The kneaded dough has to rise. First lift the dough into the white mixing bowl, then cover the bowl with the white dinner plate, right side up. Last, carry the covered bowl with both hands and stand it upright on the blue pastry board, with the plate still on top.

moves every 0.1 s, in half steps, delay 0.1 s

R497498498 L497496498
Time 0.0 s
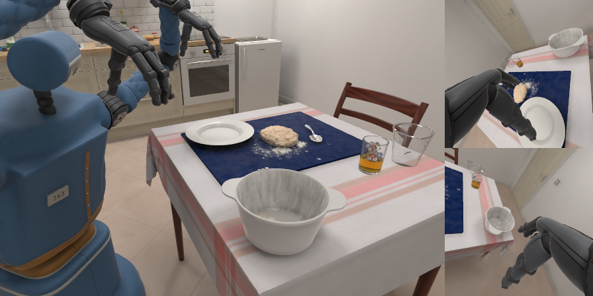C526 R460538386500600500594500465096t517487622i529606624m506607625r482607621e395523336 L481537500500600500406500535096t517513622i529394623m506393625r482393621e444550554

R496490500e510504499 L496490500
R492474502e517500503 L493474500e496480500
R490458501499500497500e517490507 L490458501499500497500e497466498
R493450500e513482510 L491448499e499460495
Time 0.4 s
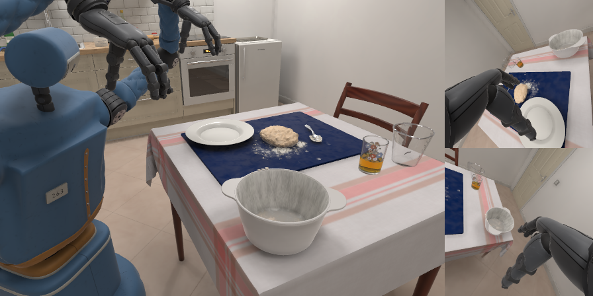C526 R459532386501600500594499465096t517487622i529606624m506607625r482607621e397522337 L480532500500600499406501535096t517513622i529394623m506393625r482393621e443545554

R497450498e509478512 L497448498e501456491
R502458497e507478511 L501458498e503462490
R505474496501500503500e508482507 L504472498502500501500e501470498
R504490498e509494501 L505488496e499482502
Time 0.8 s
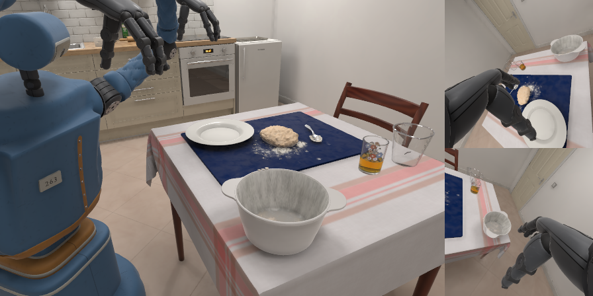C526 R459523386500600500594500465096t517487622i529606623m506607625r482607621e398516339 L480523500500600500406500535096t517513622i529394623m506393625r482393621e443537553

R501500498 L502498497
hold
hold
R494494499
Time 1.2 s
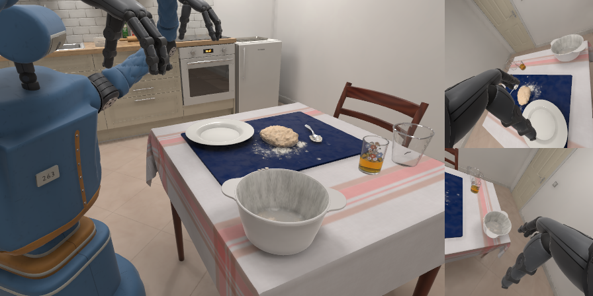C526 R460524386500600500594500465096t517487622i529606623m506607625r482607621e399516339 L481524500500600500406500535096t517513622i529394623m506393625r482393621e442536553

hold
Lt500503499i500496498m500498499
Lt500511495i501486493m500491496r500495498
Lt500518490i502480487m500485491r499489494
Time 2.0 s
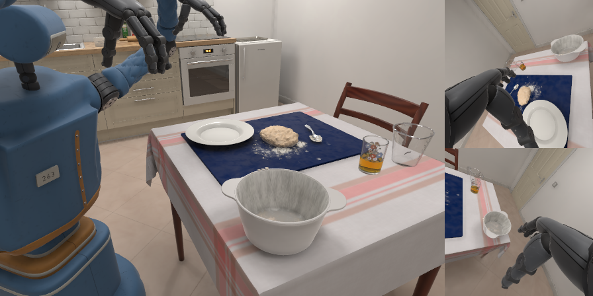C526 R460524386500600500594500465096t517487622i529606623m506607625r482607621e399516339 L481523500500600500406500535096t517535608i532372608m506371610r480374608e442536553

hold
hold
L505504499500496500500
L519512499500492500500
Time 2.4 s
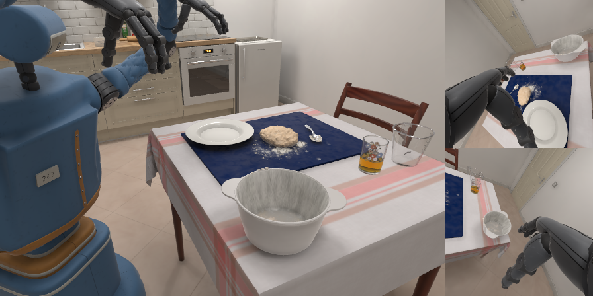C526 R460524386500600500594500465096t517487622i529606623m506607625r482607621e399516339 L481524500500600500406500534096t517536607i532370607m506369608r480369604e442536553

L535524500500488500500
L550532501500482500500
L564544501500478500500
L576552500500474500500
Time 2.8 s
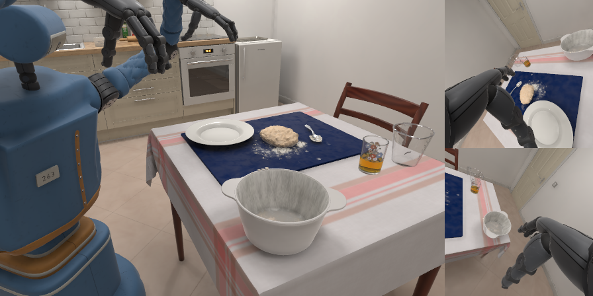C526 R460524386500600500594500465096t517487622i529606623m506607625r482607621e399516339 L493532500500600500402500522096t517536607i532370607m506369608r479369604e444540553

L581556501500472500500
L581556501501472498500
L579558500501472498500
L579560500501472498500e518510485
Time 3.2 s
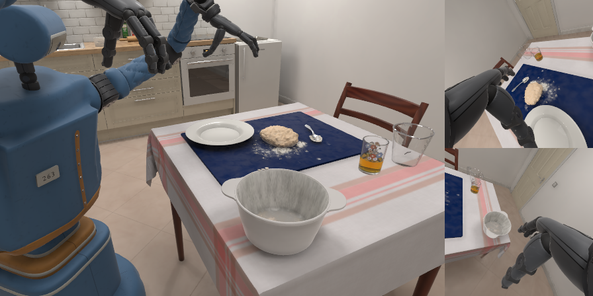C526 R460524386500600500594500465096t517487622i529606623m506607625r482607621e399516339 L513547501499600500400499498096t517536607i532370607m506369608r479369604e449544550

L576562500499472497500
L576560500499472497500
L574564499500472500500
L572566500500472500500
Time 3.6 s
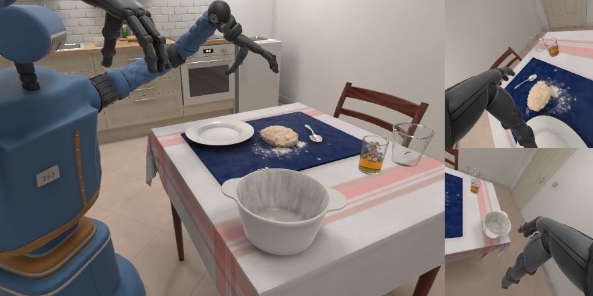C526 R460524386500600500594500465096t517487622i529606623m506607625r482607621e399516339 L529560501499600500402499479096t517536607i532370607m506369608r479369604e454546546

L569570501499472497500
L566572499499472497500
L558576499501472498500
L551578500501472498500e532518456
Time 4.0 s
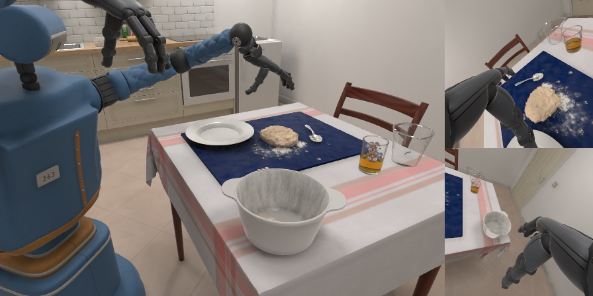C526 R460524386500600500594500465096t517487622i529606623m506607625r482607621e399516339 L544577502499600500409499459096t517536607i532370607m506369608r479369604e461550538

L539572500501476498500e523516465
L528560500501480498500
L514542499498486499500
L505526499498492499500
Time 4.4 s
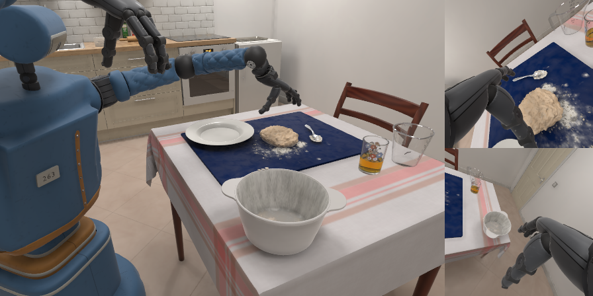C526 R460524386500600500594500465096t517487622i529606623m506607625r482607621e399516339 L551592502499600499417499445096t517536607i532370607m506369608r479369604e465554533

L501510498501496498500
hold
hold
hold
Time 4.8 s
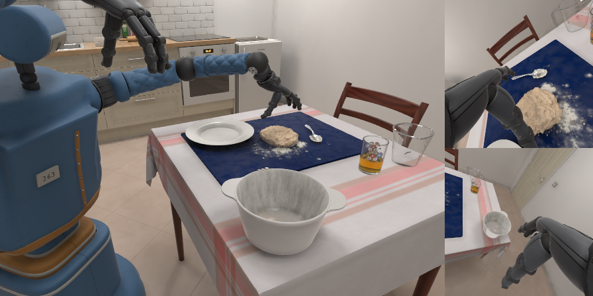C526 R460524386500600500594500465096t517487622i529606623m506607625r482607621e399516339 L552593502500600500417500444096t517536607i532370607m506369608r479369604e465555532

hold
hold
L494492499
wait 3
L498508499t500497502i500503503m500504503r500504503
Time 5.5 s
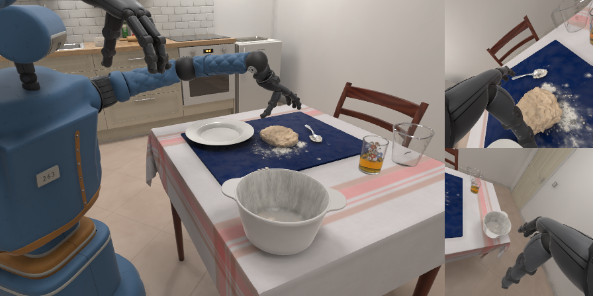C526 R460524386500600500594500465096t517487622i529606623m506607625r482607621e399516339 L551592502500600500417500444096t517536607i532370607m506369608r479369604e465555532

L498522499500502500500t500495504i499506505m500506505r501506505
L497542501500506500500t500495505m500506505
L497556501500506500500t500497504m500503502r501505504
L499560502t500493504i500505503m500503501
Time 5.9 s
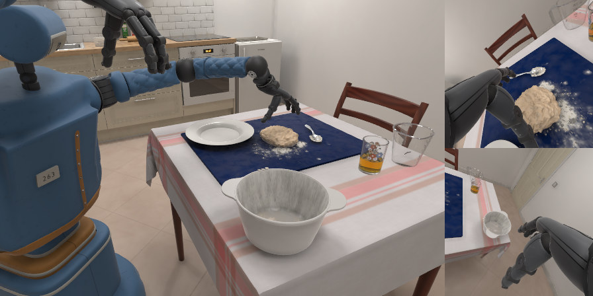C526 R460524386500600500594500465096t517487622i529606623m506607625r482607621e399516339 L551600502499600500416500446096t517531611i531376611m506374612r480375609e465559534

L497556501500502500500t500500501i500502502m500502502
L497546498t500497502i500502501m500501501
L497536498t500491505i500505502m500503501e503510495
L498522499t500502500i500499500m500501501
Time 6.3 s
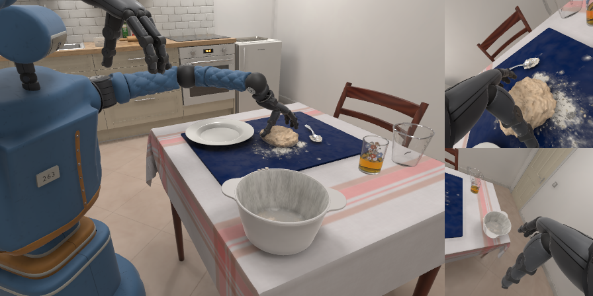C526 R460524386500600500594500465096t517487622i529606623m506607625r482607621e399516339 L551612502499600500415499447096t517528614i531379613m506376614r480377611e465563534

L498508499t500504498i500498499
L497500498m500499500
hold
hold
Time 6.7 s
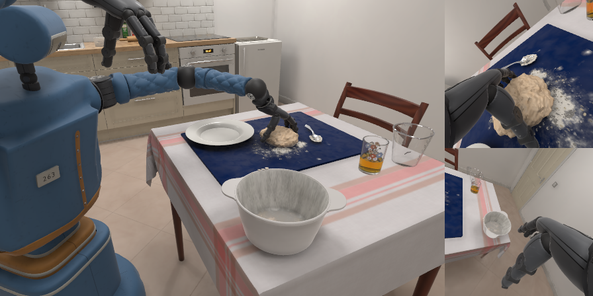C526 R460524386500600500594500465096t517487622i529606623m506607625r482607621e399516339 L551615502499600500415499447096t517530613i531378613m506377614r480377611e465563534

hold
L497498501t500494503i499505504m500506504r501505504
Lt500488506i499510507m500511508r501511508
Lt500488506i499511508m500512508r501512508
Li499512507m500513507r501513507
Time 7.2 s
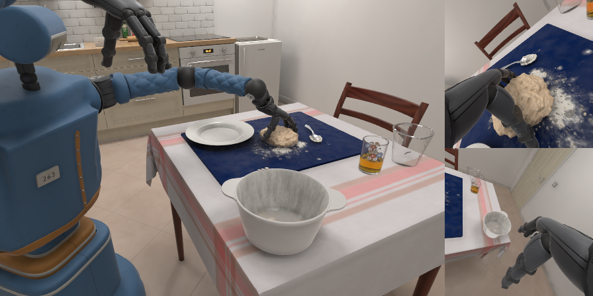C526 R460524386500600500594500465096t517487622i529606623m506607625r482607621e399516339 L551615502499600500415499447096t517523617i530384618m506383619r481384616e465563535

L497498498i499513506m500514504r501513503
Lt500498501i498515505m500514503r501512502
L495500497500500500500t500497501i500502500m500513501r501511500
Lt500496502i500499500m500511501r501512500
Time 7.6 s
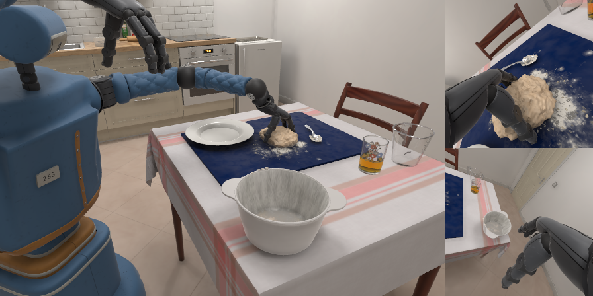C526 R460524386500600500594500465096t517487622i529606623m506607625r482607621e399516339 L552614502500600500415500447096t517517620i529395623m506395624r483400621e464563535

Lt500493503i500496499m500500501r501512500
Lt500489503i500498499r501513500
Lt500487503r501513500
Lt500495501i499506502m500503500r499492500
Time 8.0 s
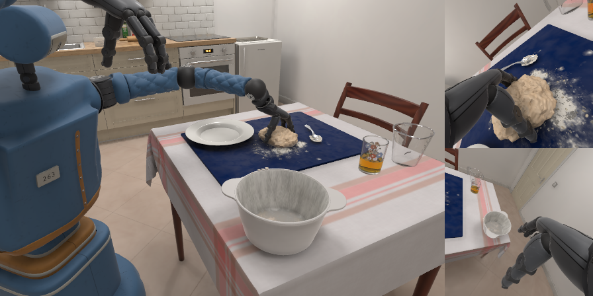C526 R459524386500600500594500465096t517487622i529606623m506607625r482607621e399516339 L552614502500600500415500447096t517511622i529391622m506394625r484411621e464563535

Lt500485504i499514504m500510500r499493500
Lt500475505i499518505m500513500r500495500
Lt500472505i499517504m500513501r500503500
Lt501475503m500510500
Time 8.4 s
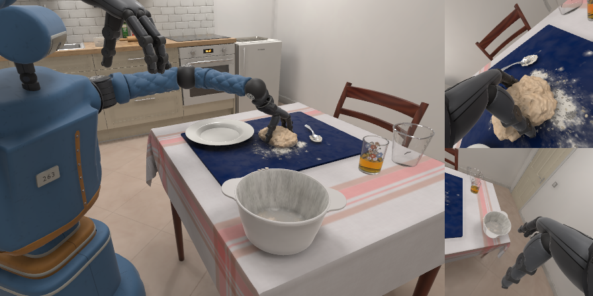C526 R459524386500600500594500465096t517487622i529606623m506607625r482607621e399516339 L552614502500600500415500447084t516503625i528402626m506402625r483404621e464563535

Lt501479502i499511501m500508500r500504500
Lm500507500r500504500
Lt501482501i499509500m500507500
Lt501482501r500504500
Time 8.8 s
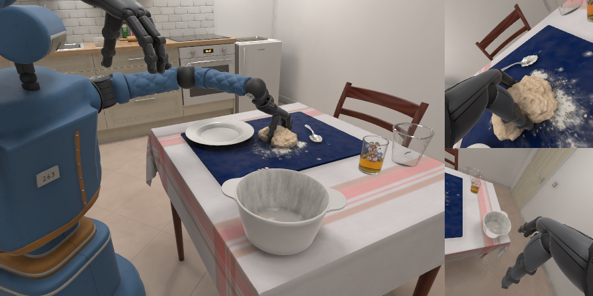C526 R460524386500600500594500465096t517487622i529606623m506607625r482607621e399516339 L552614502500600500415500447076t516498626i528406627m506405625r483407621e464563535

Li500509500
Lt501483501m500507500r500504500
Lt501483500i499509501
Lm500507500r500504500
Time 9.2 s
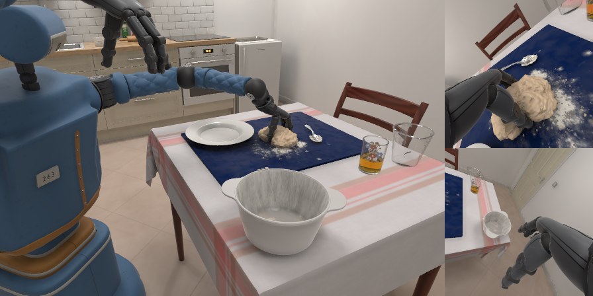C526 R459524386500600500594500465096t517487622i529606623m506607625r482607621e399516339 L551614502500600500415500447073t516495626i528407626m506406625r483408621e464563535

Lr500504500
Lt501485500i499509501m500507500
Lt501485499i499509500r500504501
hold
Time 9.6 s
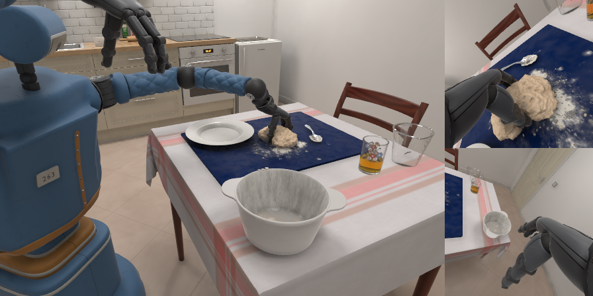C526 R459524386500600500594500465096t517487622i529606623m506607625r482607621e399516339 L552614502500600500415500447068t516493626i528408626m506407625r483409621e464563535

Lt501485499i499509500m500507499r500504500
Lt501484499i499510500m500508499r500503500
Li499510500r500503500
Lt501484499i499510500m500508500r500504500
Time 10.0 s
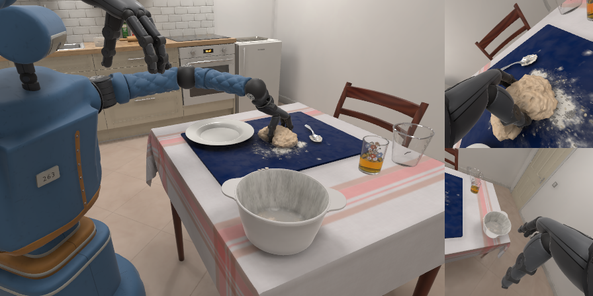C526 R460524386500600500594500465096t517487622i529606623m506607625r482607621e399516339 L552614502500600500415500447063t517490625i527411626m506410624r484411621e464563535

Lt501484498i499510500m500508500
Lt501484498i499510500m500508500
Lt501484497i499511499m500508499
Lt501483497i499512499m500510499r500504500
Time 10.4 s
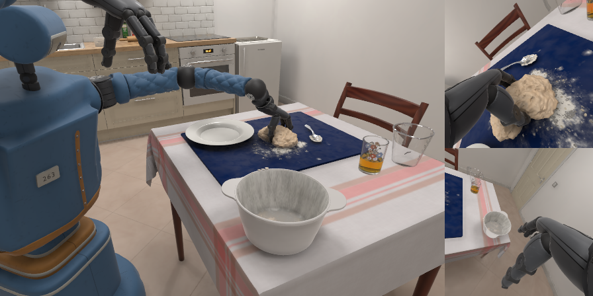C526 R460524386500600500594500465096t517487622i529606623m506607625r482607621e399516339 L552615502500600500415500447056t517487624i527415625m506413624r484412621e464563535

Lt501481497i499514499m500512499
Lt501480496i499514498m500513499
Lt502480496i499515498m500513499r500504500
Lt502479496i499515498m500512499
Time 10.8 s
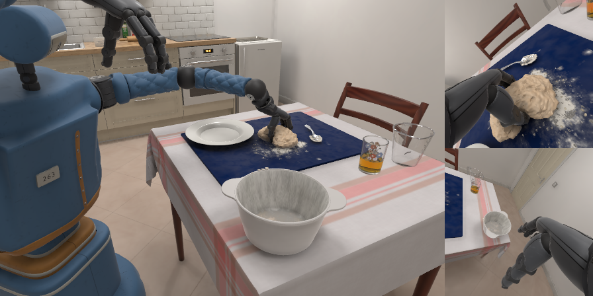C526 R460524386500600500594500465096t517487622i529606623m506607625r482607621e399516339 L552615502500600500415500447048t517483623i527419624m506418624r484414621e464563535

Lt502479496i499514498m500512498
Li499514498m500512498r500504500
Lt501482497r500503500
Lt501485497i499510499m500509499
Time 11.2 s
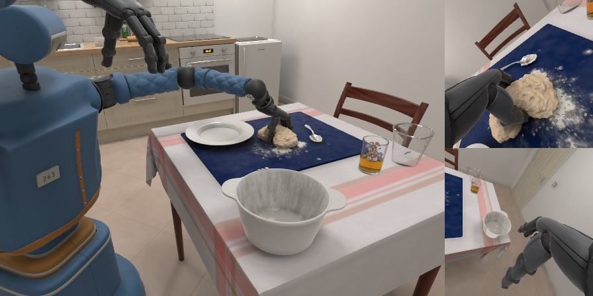C526 R460524386500600500594500465096t517487622i529606623m506607625r482607621e399516339 L551615502500600500415500447042t517481623i526423624m506422624r484416621e464563535

Lt501488498i499508499
Lt501491499i500506500m500507499
Lt501494500i500504500m500506500r500501500
Lt500496500i500504500
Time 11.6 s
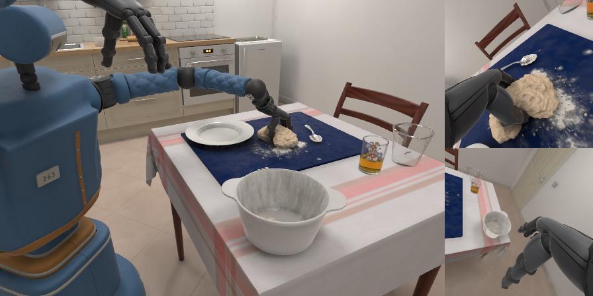C526 R460524386500600500594500465096t517487622i529606623m506607625r482607621e399516339 L552615502500600500415500447044t517483623i526422625m506422625r484416621e464563535

Lm500505499
Lt500495500i500504500
hold
Rt500501500i500499500m500499500r500499500 Lt500491499i500505499m500506499
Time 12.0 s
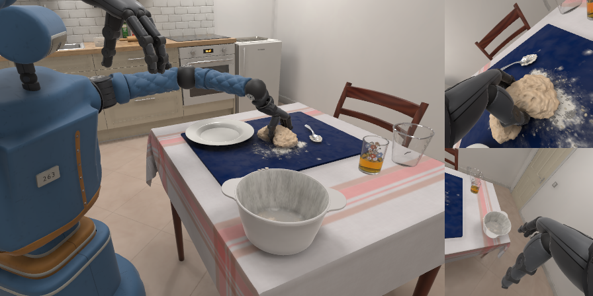C526 R460524386500600500594500465096t517487622i529606624m506607625r482607621e399516339 L552615502500600500415500447047t517486624i526421625m506422625r484416621e464563535

R500502493503500499500t500502500r500496500e498504492 L497494498t501488499i499507499m500507499
R506510482506500497500t500514504i499492503m500495501e495510481 L497490498t501486498i499508499r500502500
R515522467512502495500t500502501i500498501m500497500e495526465 L497480498t501487498
R525534452519502495500 L496466495t500490499i500506500
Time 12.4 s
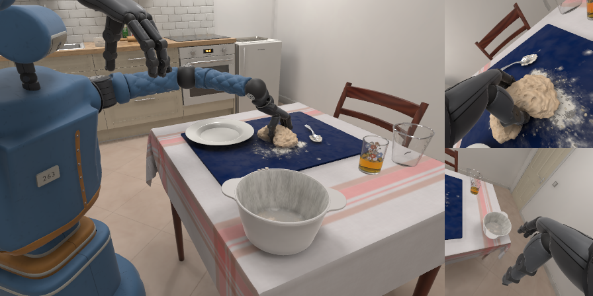C526 R463528381502600507593501464092t517494624i529602625m506603625r482603621e397519334 L551613502499600500415500447043t517483624i526423625m506424625r484416621e464563534

R534544439525502494500 L496446491t500493499i500504500m500505499r500501500
R539554430528504491500 L496430484500502500500t500495500i500503500
R543560426529504489500 L493420473500506500500t500496499i500503499
R545564427529504489500 L489416459499508497500t500496499i500502499m500504499
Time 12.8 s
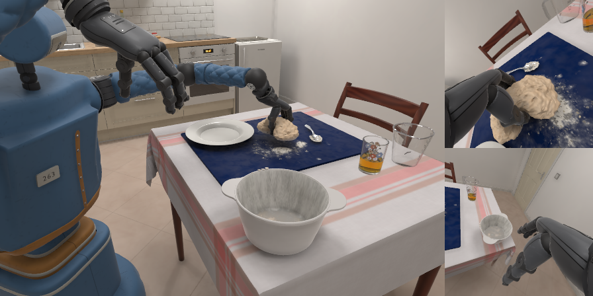C526 R471538369508597525593502462095t517491623i529603625m506603625r482603621e395533320 L551601499500600500414500449046t517485624i526423625m506424625r484416621e465558533

R546566429531504490500 L487420444499514497500
R545566431532502489500 L485426431501520498500e510470467
R546568432530504488500 L484436421502524497500t501490500i500505500m500505499e512474463
R548570438529504489500 L482442415500526496500t501487499i499506499m500506498r500501500e513480461
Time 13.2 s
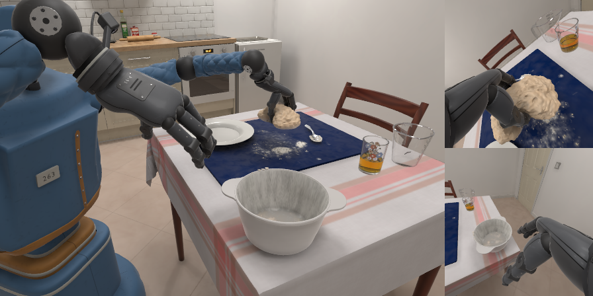C526 R483553354516587546592504461095t517491623i529603625m506603625r482603621e390550311 L548586484502600500408502461047t517486623i526422625m506424625r484416621e466552528

R549574443531504490500 L482450411499528497500e509480461
R550576446531504490500 L482456408498528496500t501490499i500505500m500505499e512480456
R551576453529504489500 L479460405499528495500t500493499i500503500e514488452
R554582460529504489500 L479468405500528496500t500495499i500502500m500504499e513492450
